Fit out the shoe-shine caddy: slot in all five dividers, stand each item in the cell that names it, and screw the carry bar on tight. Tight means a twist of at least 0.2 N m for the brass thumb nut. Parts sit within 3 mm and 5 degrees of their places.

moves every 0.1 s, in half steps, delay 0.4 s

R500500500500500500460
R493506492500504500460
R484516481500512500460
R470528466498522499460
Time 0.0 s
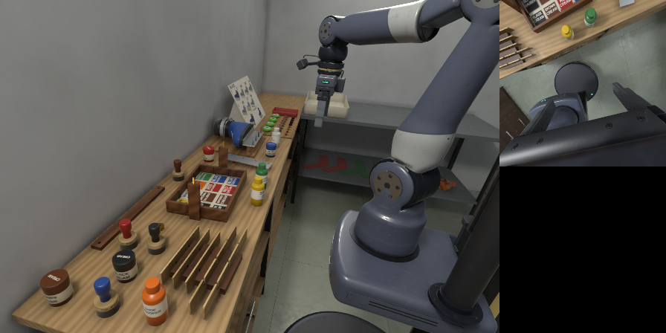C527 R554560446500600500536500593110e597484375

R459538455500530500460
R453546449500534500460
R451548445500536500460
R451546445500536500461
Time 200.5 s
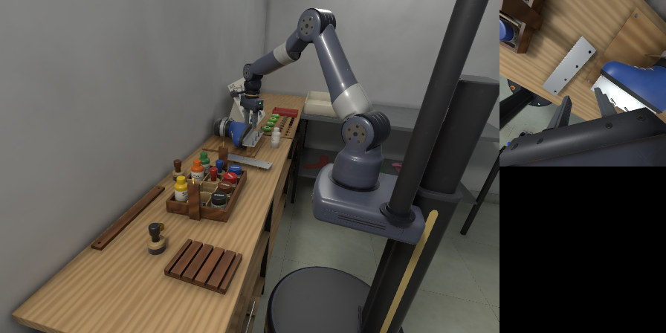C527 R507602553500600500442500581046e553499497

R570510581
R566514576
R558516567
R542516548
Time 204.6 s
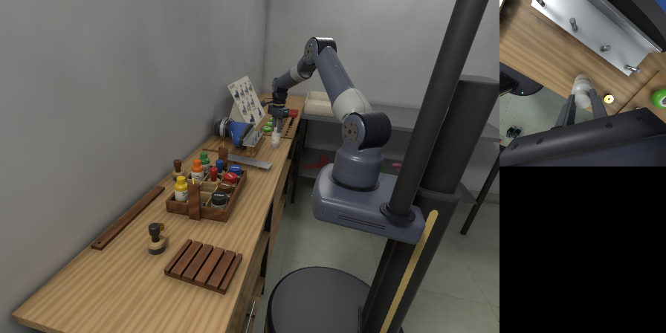C527 R541620592500600500443500582027e565519523

R498474499
R498448496
R490424483
R479416467
R463422446
R453440429
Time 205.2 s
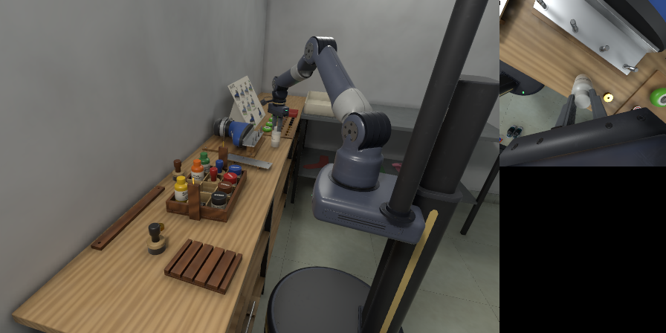C527 R540617592500600500443501582027e565518523

R445454415
R444464414
R442470413
R442472413
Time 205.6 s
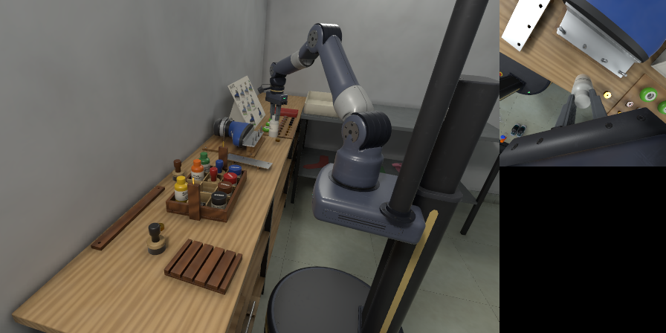C527 R534601583500600500443500582027e565508514

R441474412
R442474413500500500500
R442474413
R442472413
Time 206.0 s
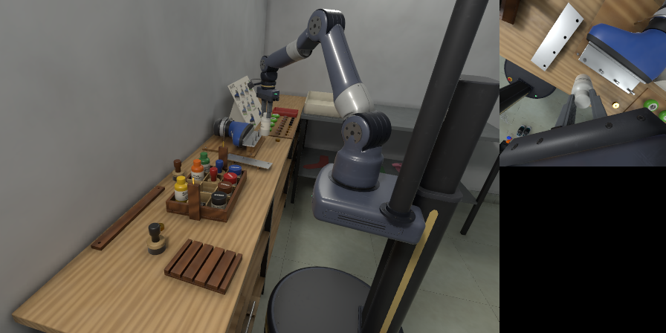C527 R522594565500600500443500582027e561498502

R442472413
R442474413
R442474413
R442474413
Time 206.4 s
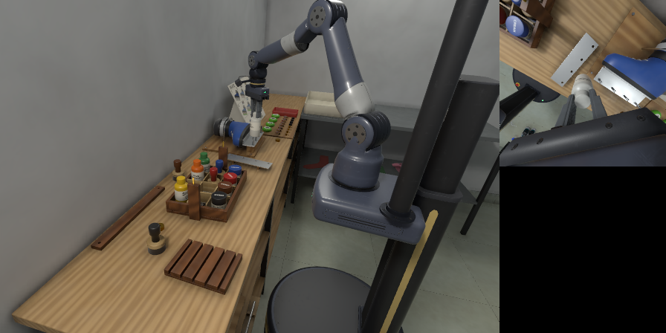C527 R509588546501600500443500582027e558492490

R442474413
R441474415
R443472416
R443472416
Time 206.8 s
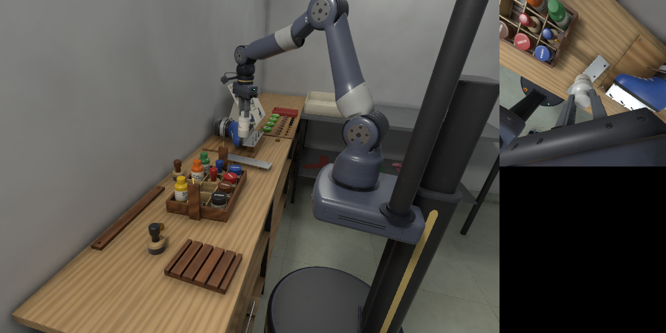C527 R496583527501600500443500582027e556489480

R444474414
R442476413
R441474415
R441474415
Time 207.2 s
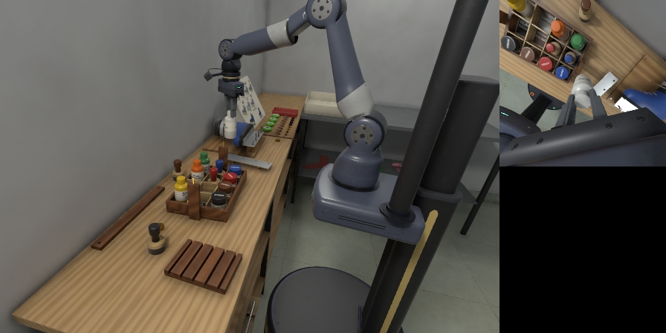C527 R483578508501600500443500582027e553488472

R443476416
R444480414
R442490413
R444506417
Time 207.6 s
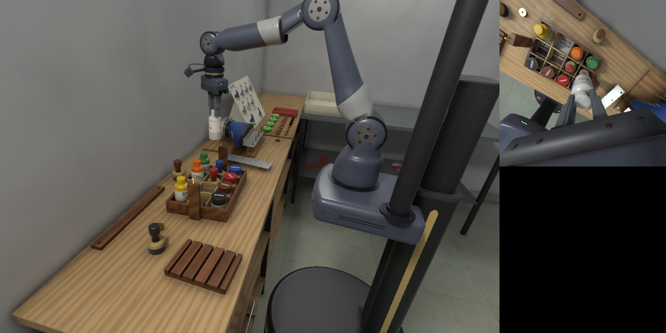C527 R469572489501600500443500582027e548489466

R459542440
R479576467
R492598487
R500604497502500501500
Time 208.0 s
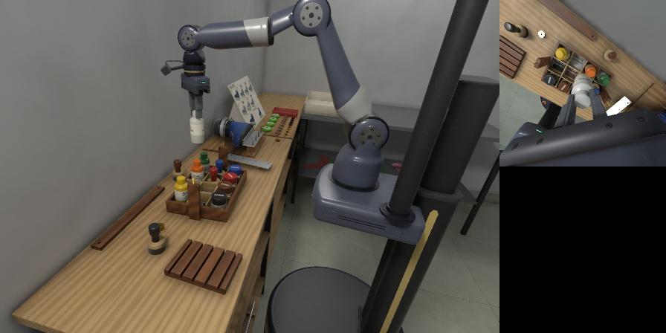C527 R457569470501600500443501582027e540493459

R504594501
R504582501
R504558501
R504536501
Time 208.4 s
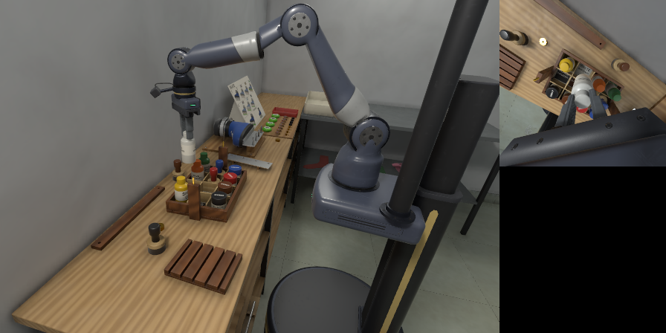C527 R451587464501600500443501582027e532499456

R503516502
R503506502
hold
hold
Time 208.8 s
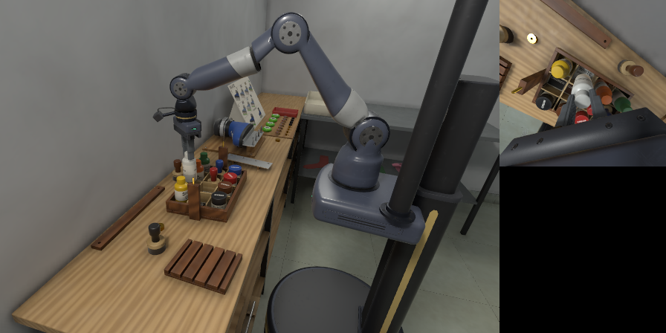C527 R452603464501600500443500582027e526504456

R503498500
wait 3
R503498502
R505498504
hold
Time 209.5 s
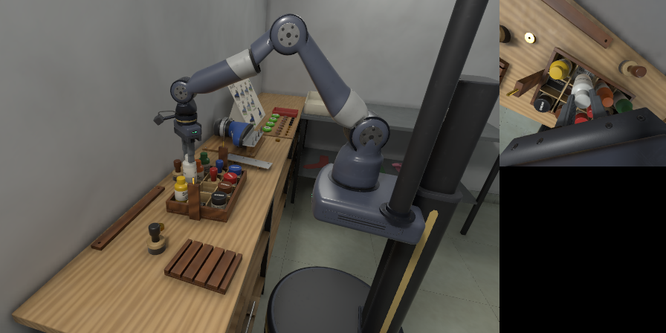C527 R452605464500600501443500582027e525505457

hold
R502496501
hold
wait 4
R503518500
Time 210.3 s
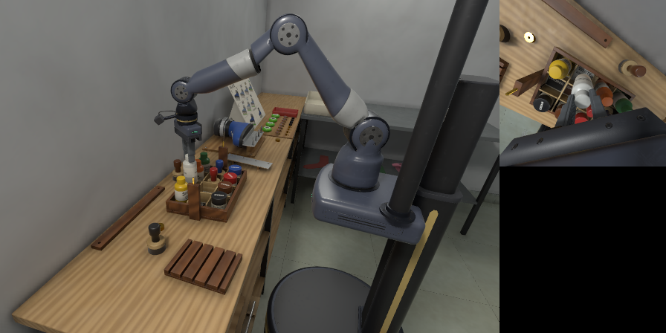C527 R452605464500600501443500582027e526505457

R501536498499498502500
R501546498
R500542500
R502534501
R502522501
R504512501
R503506500
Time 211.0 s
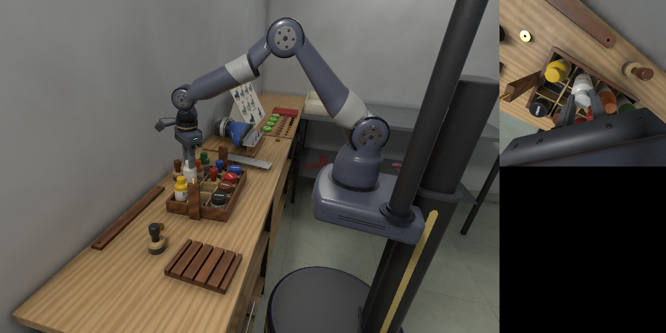C527 R452612464500600500442500581027e523507457

hold
hold
R502498501
hold
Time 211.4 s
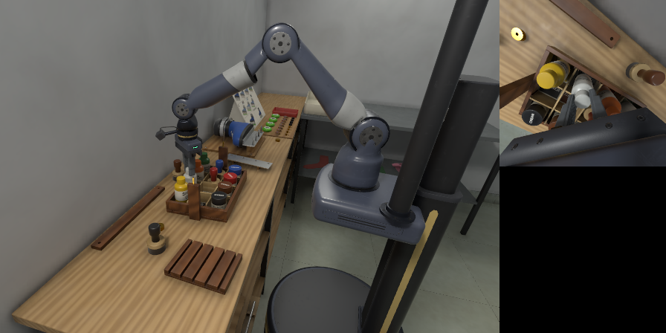C527 R452618464500600500442500581027e521510457

hold
hold
R503498500500500500512
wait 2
R502498501
hold
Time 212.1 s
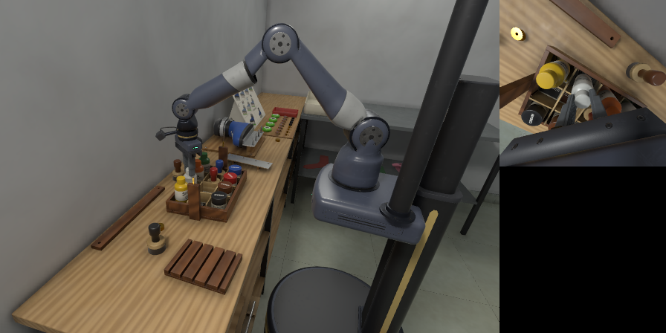C527 R452618464500600500442500581027e521510457

hold
R503476500
R501452491499500502508
R496440462
R492444430498500503500
R487462406496500505500
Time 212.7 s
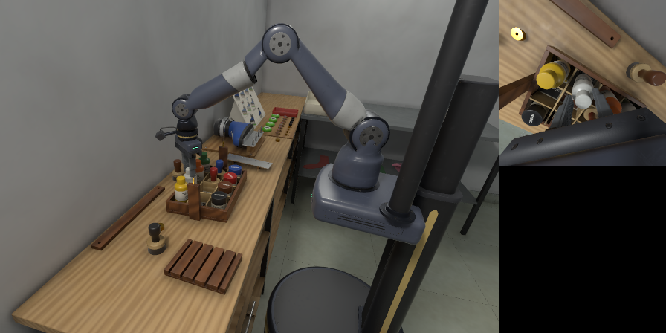C527 R452618464500600500442500581039e521510457

R487480396496500505500
R485496392496500505500
R485502392495500506500
R486506391495500506500
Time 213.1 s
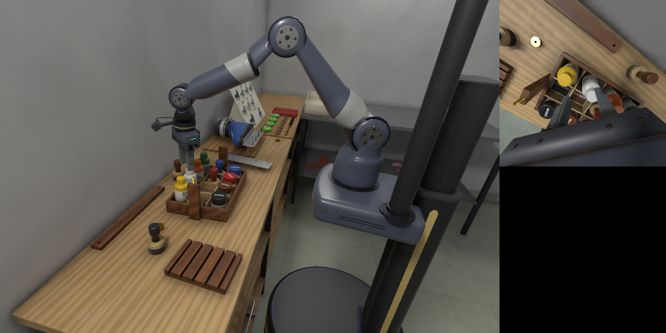C527 R450607456499600499442500581047e525506453

R485506392495500506500
R483510391495500506500
R485514395495500506500
R488522405495500504500
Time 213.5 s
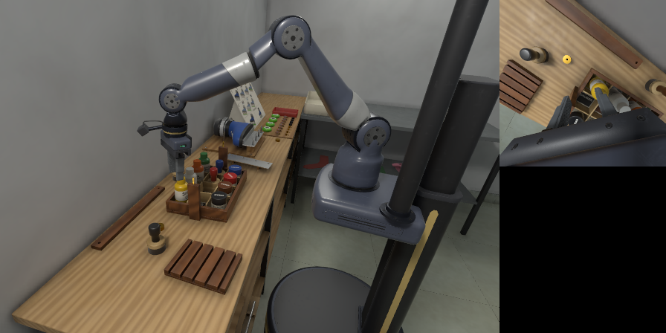C527 R447605432495600497442500581047e524506443

R489526420495500504500
R493526448
R498522476
R500516493
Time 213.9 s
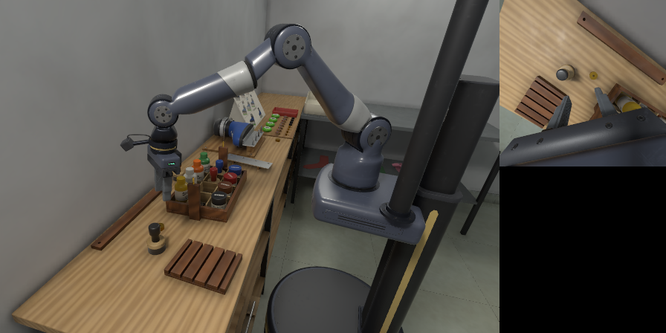C527 R443608409491599494442500581047e522511432

R503508500
hold
R503500502
hold
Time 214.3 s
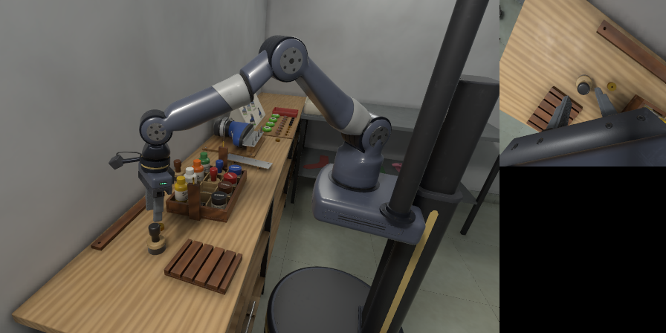C527 R441614396489599492442500581047e519517426

hold
R502498501
hold
hold
R497514500502500501500
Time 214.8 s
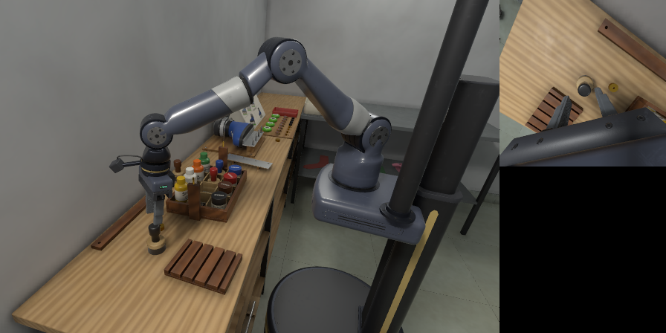C527 R441615396489599492442501581047e519518426

R494532501
R494544501
R496544502
R499536502
R502522501
R504510501
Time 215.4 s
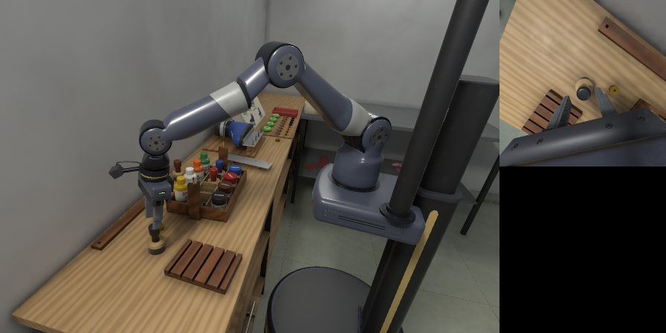C527 R440620396489599492442500581047e518520425

R504504501
R502500501
hold
R502498501499502502460
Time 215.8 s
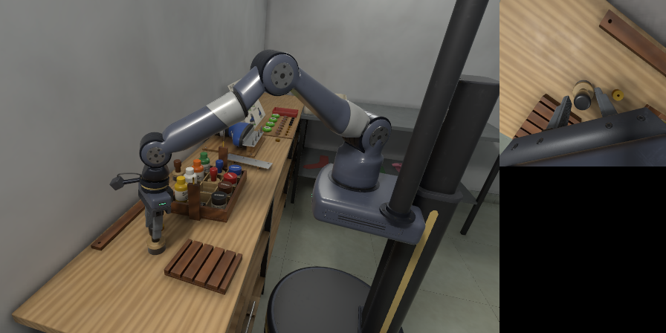C527 R440627396489599492442500581047e515525424

R502498501499502502460
R502498501500500500460
R502498501500500500466
hold
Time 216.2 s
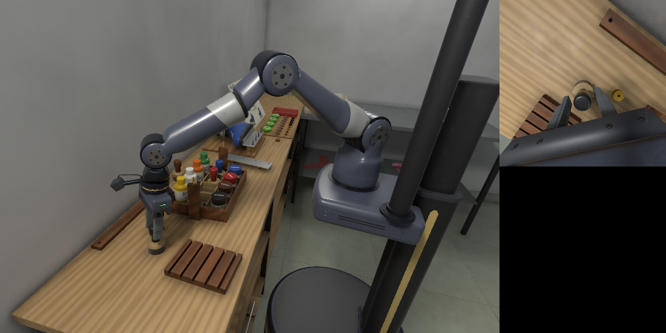C527 R440627396489599492442500581047e515525424

hold
hold
hold
R502476501
R502450501
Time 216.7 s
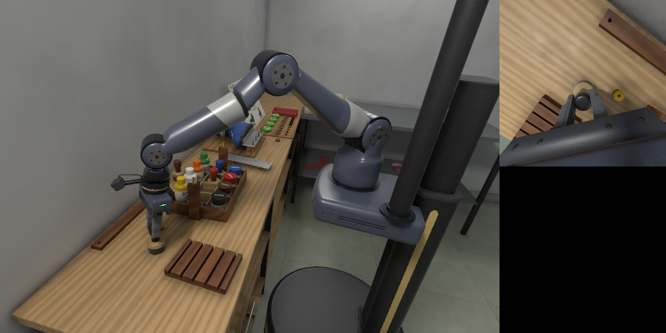C527 R440628396488599492443500582028e515525424

R502420501
R506406505
R513402522
R525408543
R534418562
R537430572
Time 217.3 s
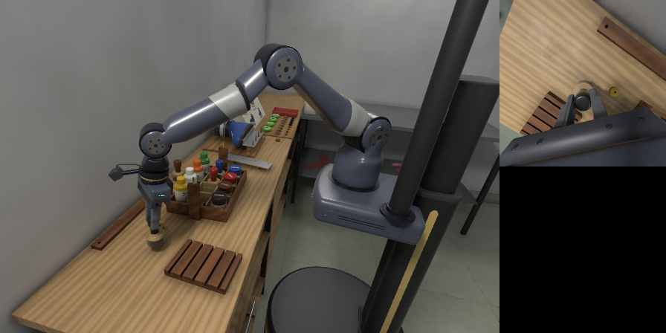C527 R439618396488599492443500582028e518520425

R541440580
R543448583
R545450585
R543452586
